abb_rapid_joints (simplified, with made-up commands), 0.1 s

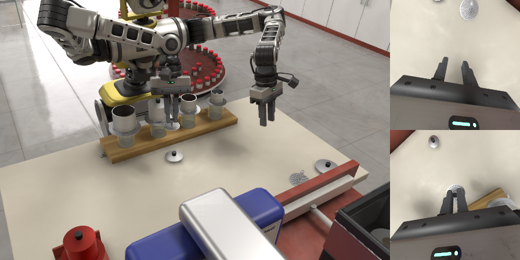R joints 132 23 -116 110 -78 75 -81, 441 -92 186, 35 -13 -93, -36 -93 0, 10. L joints 113 40 -110 92 -84 80 -115, 524 209 140, 21 6 -98, 26 -97 -1, 33. Torso joints 321. Base. Camera 1175 -475 737, -69 44 -58, 51 86 4
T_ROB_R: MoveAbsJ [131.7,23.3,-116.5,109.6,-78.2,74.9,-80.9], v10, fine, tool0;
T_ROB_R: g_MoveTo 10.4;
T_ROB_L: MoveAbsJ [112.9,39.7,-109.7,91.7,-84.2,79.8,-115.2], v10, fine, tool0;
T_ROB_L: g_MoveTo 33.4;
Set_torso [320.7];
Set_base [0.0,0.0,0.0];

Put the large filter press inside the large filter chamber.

T_ROB_R: MoveAbsJ [133.5,18.5,-112.2,112.9,-75.3,76.0,-74.4], v400, fine, tool0;
T_ROB_R: g_MoveTo 0.3;
T_ROB_L: MoveAbsJ [108.8,36.4,-110.0,83.6,-87.5,75.6,-118.8], v400, fine, tool0;
